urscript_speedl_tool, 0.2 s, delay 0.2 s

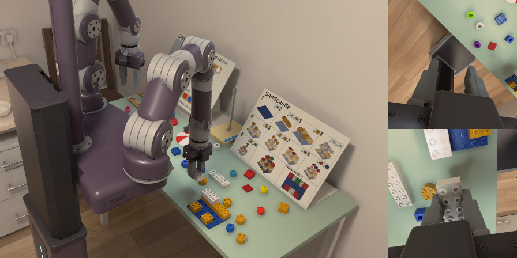R 77 967 1152, 0 100 0, -80 0 -60, 30. L -181 733 1363, 0 100 1, 95 0 -32, 41. Base. Camera 1057, 4 56 83, 100 -7 0

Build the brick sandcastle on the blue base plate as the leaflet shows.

speedl(in_tool([0.260, -0.014, -0.015, 0.00, 0.00, 0.00]), a=5) # right
rq_move(254) # right
speedl(in_tool([0.000, 0.000, 0.000, 0.00, 0.00, 0.00]), a=5) # left
rq_move(143) # left
set_base([0.000, 0.000, 0.00])
